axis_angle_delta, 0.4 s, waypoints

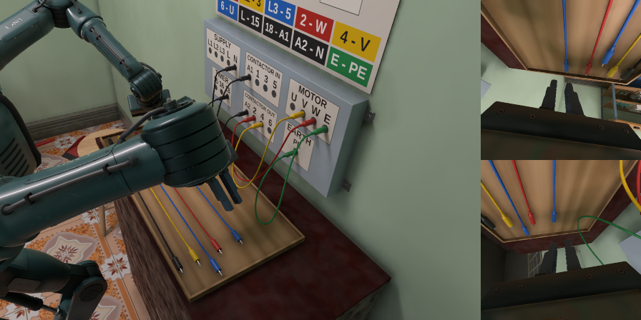R 476 -204 948, 22 -60 -77, 96 26 7, 17. L 476 240 927, 23 58 -78, -96 28 -8, 17. Base. Camera 190 -631 1465, 45 64 -62, 84 -54 5

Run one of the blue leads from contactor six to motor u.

right position: 0.6 -1.3 -4.4; rotation: -0.21 0.23 -0.95 16.7
left position: 0.5 2.7 -2.4; rotation: 0.24 0.21 0.95 17.1
base: 0.0 0.0 0.0
